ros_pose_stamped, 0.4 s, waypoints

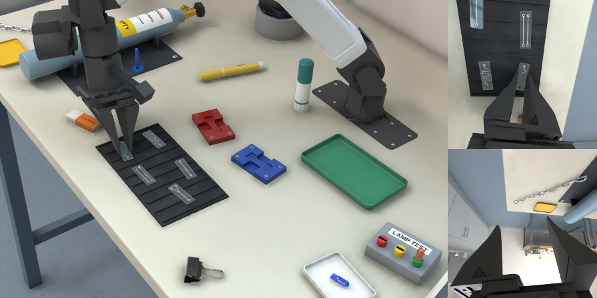R 321 -303 147, 58 4 -81, -28 95 -16, 75. L 456 166 17, 5 26 -96, 99 -17 1, 14. Camera 855 946 747, -47 -61 -64, -81 59 3
right_pose: {position: {x: 0.3210, y: -0.3034, z: 0.1473}, orientation: {x: -0.159, y: 0.939, z: -0.032, w: 0.303}}
right_gripper: {position: 0.0750}
left_pose: {position: {x: 0.4556, y: 0.1665, z: 0.0167}, orientation: {x: -0.758, y: -0.638, z: -0.107, w: 0.085}}
left_gripper: {position: 0.0144}

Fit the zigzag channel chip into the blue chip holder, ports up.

left_pose: {position: {x: 0.4497, y: 0.1702, z: 0.0263}, orientation: {x: -0.758, y: -0.638, z: -0.107, w: 0.083}}
left_gripper: {position: 0.0126}
